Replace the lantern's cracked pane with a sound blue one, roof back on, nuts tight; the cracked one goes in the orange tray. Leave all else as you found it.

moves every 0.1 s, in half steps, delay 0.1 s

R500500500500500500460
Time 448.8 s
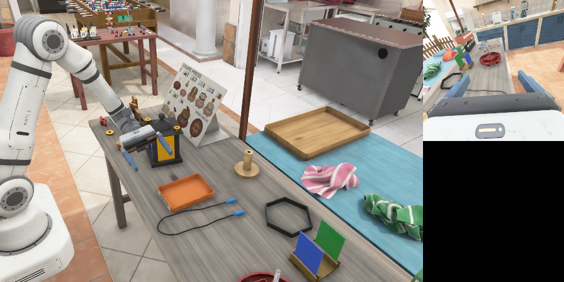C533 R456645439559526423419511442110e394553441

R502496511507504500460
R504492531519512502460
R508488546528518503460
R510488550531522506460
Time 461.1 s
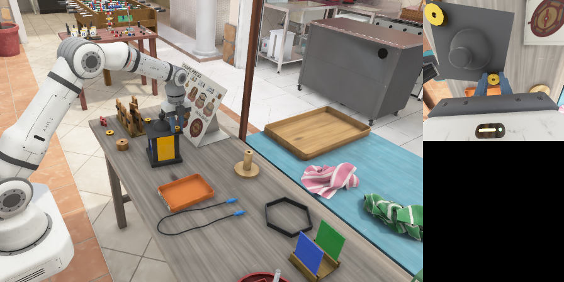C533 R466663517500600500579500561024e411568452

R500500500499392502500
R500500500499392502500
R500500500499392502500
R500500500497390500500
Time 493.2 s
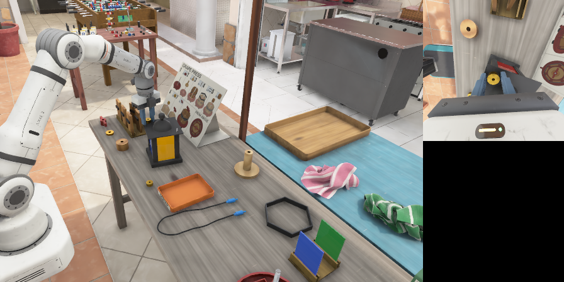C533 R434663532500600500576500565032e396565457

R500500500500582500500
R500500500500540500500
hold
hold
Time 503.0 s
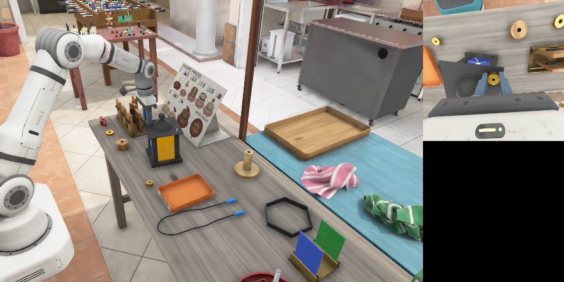C533 R434662532500600501439499580024e396564457

R500498500497392500500
R500498500497390500500
R500498500498390499500
R500498500498392499500
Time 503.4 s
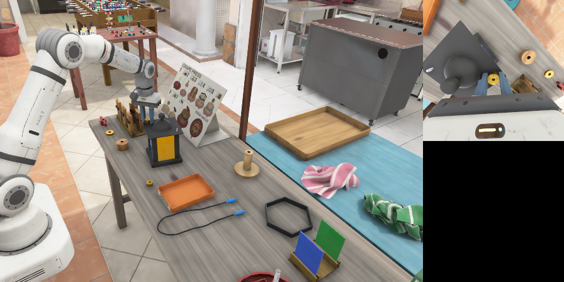C533 R434662532500600500401500513024e396564457

R500498500498392499500
R500498500498392499500
R500498500497390500500
R500498500497390500500
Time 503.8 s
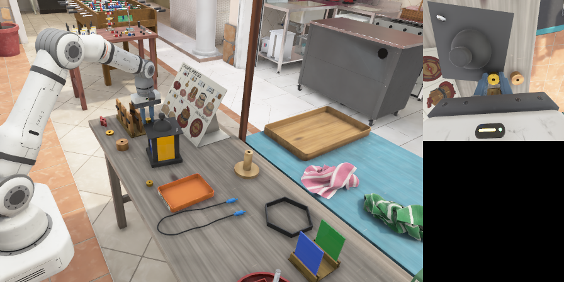C533 R434662532500600500420500440024e396564457

R500498500500392500500
R500498500499392502500
R500498500499390502500
R500498500499390502500
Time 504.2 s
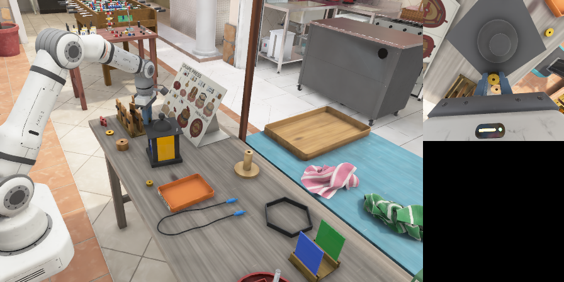C533 R434662532500600500487500401024e396564457

R500498500497392500500
R500498500497392500500
R500498500499392502500
R500500500500418500500
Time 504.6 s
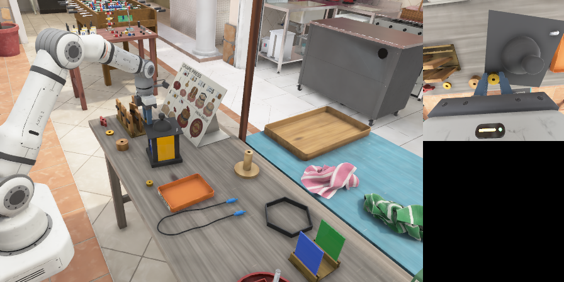C533 R434662532500600500561500420024e396564457

R500500500500460500500
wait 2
R500500500498500499510
R500500500500500500508
hold
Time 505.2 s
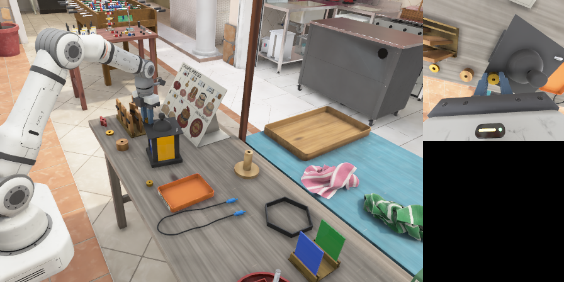C533 R434662532500600500580500440024e396564457

hold
hold
hold
hold
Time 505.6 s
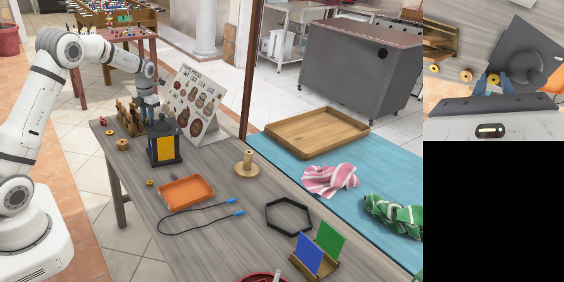C533 R434662532500600500580500440032e396564457

R501498498500528500500
R501498498500570500500
R500498500500598500500
R498500499500608500500
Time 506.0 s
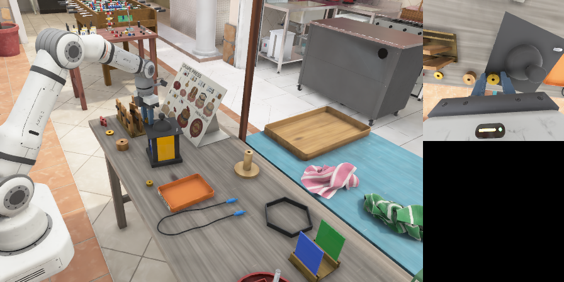C533 R434662532500600500564500423032e396564457

R498500499501608498500
R500500500501608498500
R500500500500608500500
R500500500500610500500
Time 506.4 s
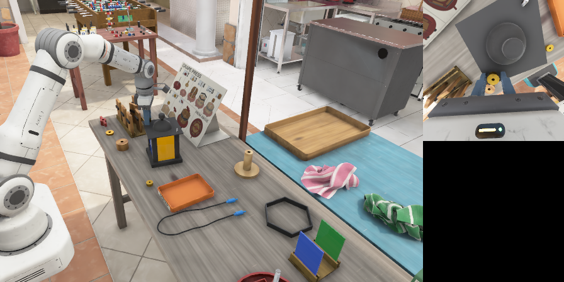C533 R434662532500600500492500400032e396564457

R500500500500610500500
R500498500501608498500
R500500500501608498500
R500500500500608500500
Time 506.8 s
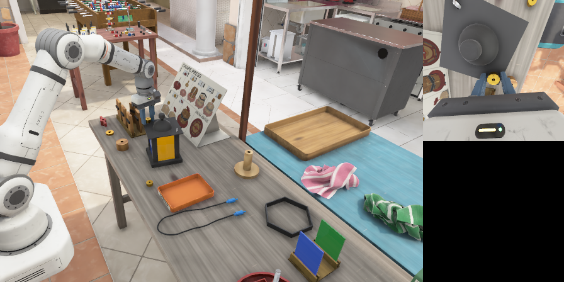C533 R434662532500600500424500435032e396564457

R498500499500608500500
R500498500500608500500
R500498500501608498500
R500500500501610498500
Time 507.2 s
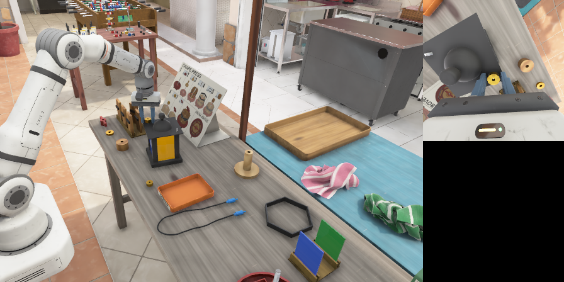C533 R434662532500600500400500508032e396564457

R500500500501610498500
R500500500502608501500
R500500500502608501500
R500500500500608500500
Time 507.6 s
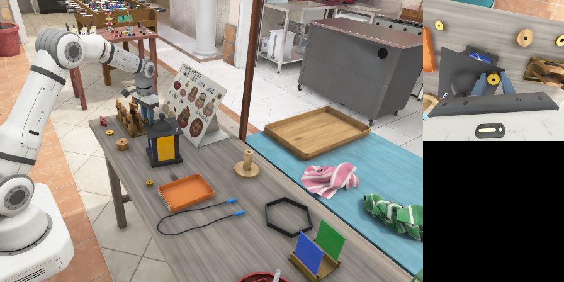C533 R434662532500600500435500576032e396564457

R498498499501608498500
R498498499501608498500
R500498500501608498500
R500500500500608500500
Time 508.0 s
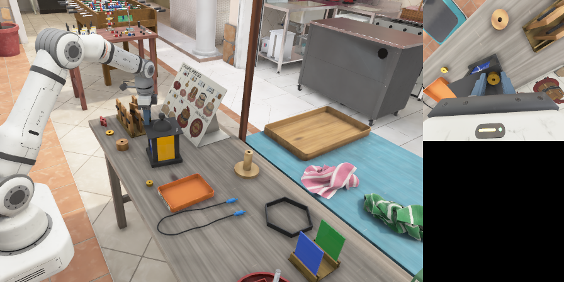C533 R434662532500600500508500600032e396564457

R500500500500610500500
R500500500501610498500
R500500500501608498500
R500500500501608498500
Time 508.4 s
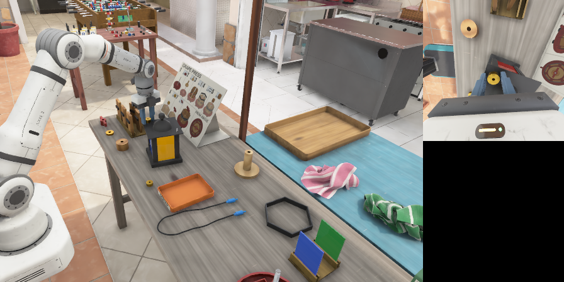C533 R434662532500600500576500564032e396565457

R501498498501582498500
R500500500500540500500
hold
R500500500
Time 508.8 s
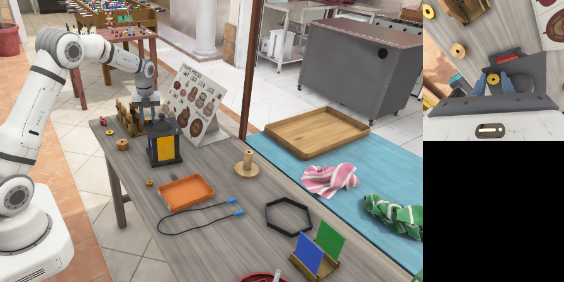C533 R434662532500600500599500514032e396564457

hold
hold
R500500500500500500468
hold
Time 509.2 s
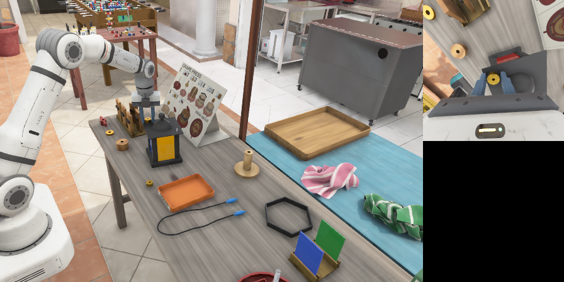C533 R434662532500600500599500514032e396565457

hold
hold
R500498500500488500500
R500498500500450500500
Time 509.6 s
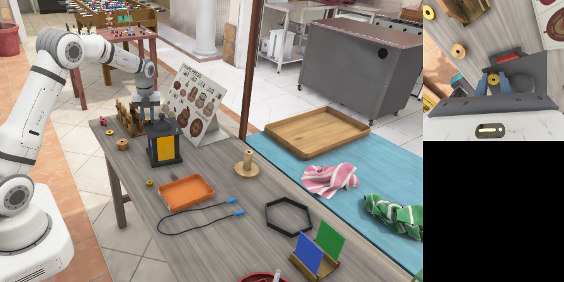C533 R434662532500600500599500514024e396565457

R500498500500410500500
R500498500500392500500
R500498500499388502500
R500498500499388502500
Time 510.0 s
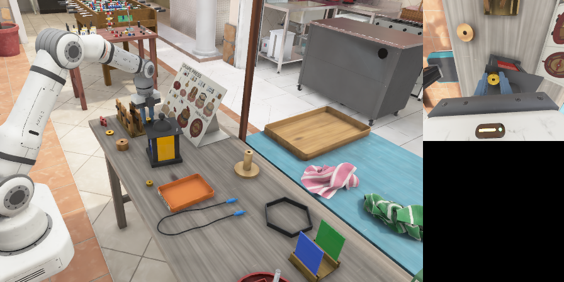C533 R434662532500600500572500570024e396564457

R500498500499388502500
R500498500499388502500
R500498500499386502500
R500498500497386500500
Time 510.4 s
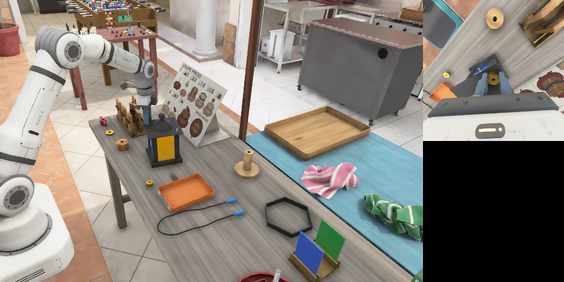C533 R434662532500600501499499600024e396564457

R500498500497388500500
R500498500497388500500
R500498500497388500500
R500498500497388500500
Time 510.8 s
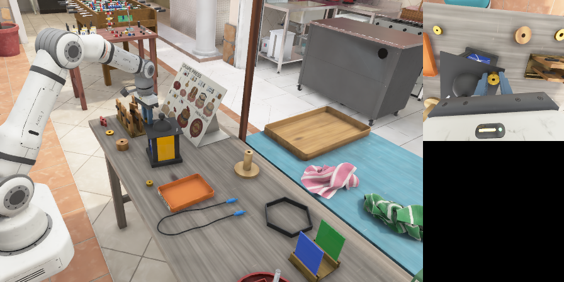C533 R434662532500600501426499568024e396564457

R500498500497388500500
R500498500497386500500
R501498498498386499500
R501498498498388499500
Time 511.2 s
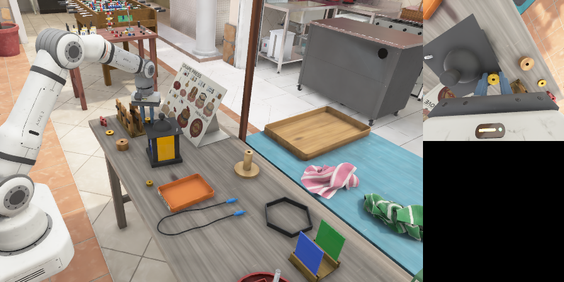C533 R434662532500600500400500493024e396564457

R501498498498388499500
R501498498498388499500
R501498498497388500500
R501498498497388500500
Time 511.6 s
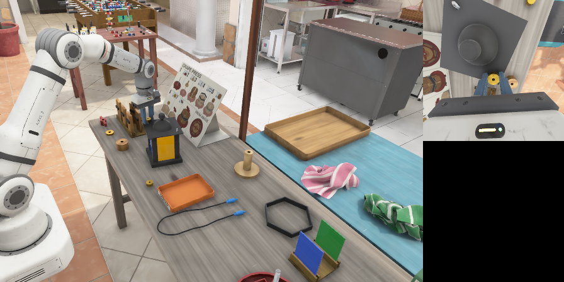C533 R434662532500600500436500423024e396564457

R501498498498386499500
R500498500498386499500
R500498500497398500500
R500496500497438500500
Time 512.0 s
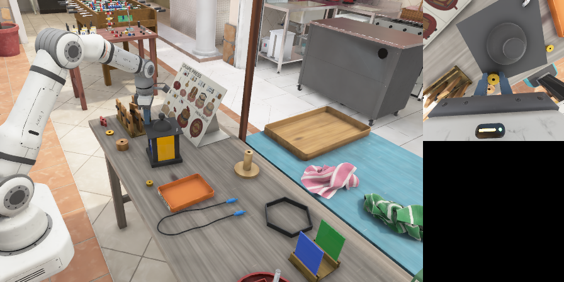C533 R434662532500600500512500401024e396564457

R500496500500476500500
hold
hold
hold
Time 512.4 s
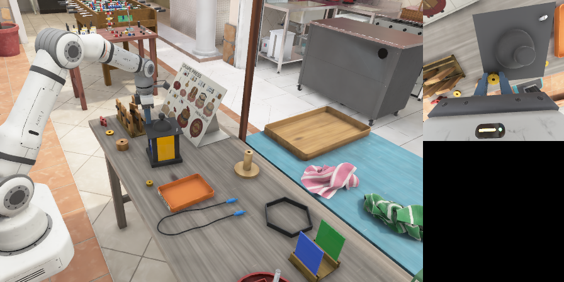C533 R434661532500600500530500405024e396564457

R498480499500502500500
R498460496500506500500
R498442486500518500500
R499440472500530500500
